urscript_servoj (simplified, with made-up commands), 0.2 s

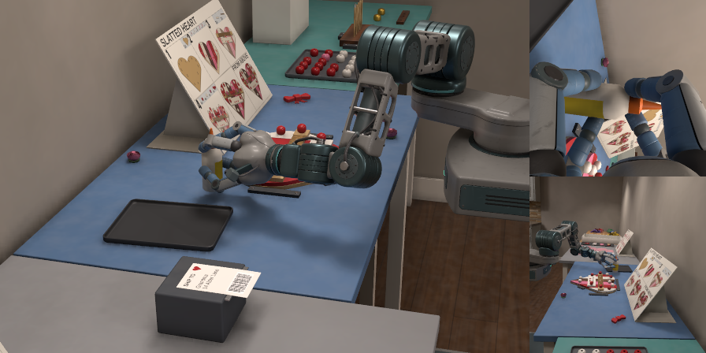R joints 24 -97 70 86 84 10 111, 630 180 100, 91 -38 -17, -16 -70 70, 46, tips 0 -38 157, 24 0 157, 0 26 157, -40 0 156. Torso joints 582. Base. Camera 83 1707 783, 25 -88 -41, -96 -27 -1
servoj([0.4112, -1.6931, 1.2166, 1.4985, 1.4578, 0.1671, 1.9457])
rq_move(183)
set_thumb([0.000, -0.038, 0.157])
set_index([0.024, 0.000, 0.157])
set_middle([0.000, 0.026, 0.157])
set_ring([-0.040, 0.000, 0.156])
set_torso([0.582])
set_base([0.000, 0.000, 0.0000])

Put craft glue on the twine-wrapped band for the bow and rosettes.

servoj([0.4038, -1.6862, 1.2436, 1.4866, 1.4551, 0.1658, 1.9607])
rq_move(206)
set_thumb([0.000, -0.031, 0.155])
set_index([0.013, 0.003, 0.152])
set_middle([0.004, 0.014, 0.152])
set_ring([-0.030, 0.004, 0.153])
set_base([0.000, 0.000, -0.0004])
